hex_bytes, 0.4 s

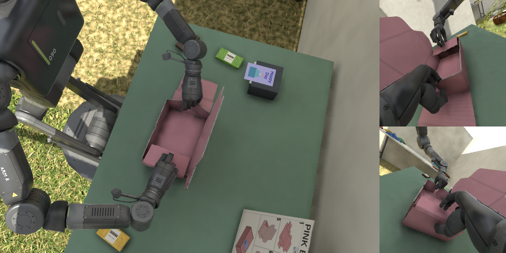R -54 1071 225, 16 88 45, 38 -48 79, 45, tips 15 16 124, 24 77 126, 6 77 125, -10 40 66, -21 39 59. L 15 1113 467, -12 95 -30, -3 30 95, 0, tips 17 -37 106, 19 -51 108, 6 -45 63, -10 -43 56, -22 -42 50. Base. Camera 1153, 3 94 33, 100 -3 0

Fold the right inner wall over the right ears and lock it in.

80C86586498F7DF8058BF80680C8028008008008008008008008008008008008007FE7F1836800800800FFF800800800800800800800800800800800800800800800800800800
